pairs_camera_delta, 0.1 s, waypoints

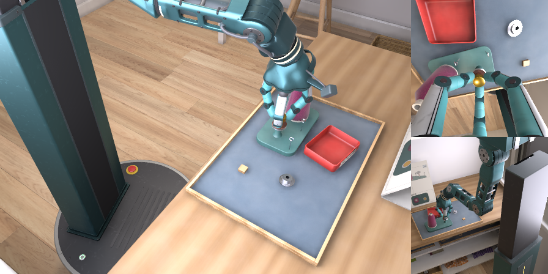R 162 -47 770, 1 70 72, -98 14 -13, 21, tips 0 -20 153, 16 9 153, -16 9 153. Base. Camera 1368, -1 -70 -72

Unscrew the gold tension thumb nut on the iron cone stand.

position x=+0 y=+0 z=+0 rotation rx=-0.1 ry=-13.5 rz=-13.9 grip=-17 thumb thumb_x=+0 thumb_y=+6 thumb_z=-2 index index_x=-5 index_y=-3 index_z=-3 middle middle_x=+7 middle_y=-4 middle_z=-3 | base forward=+0 left=+0 turn_left=+0.0
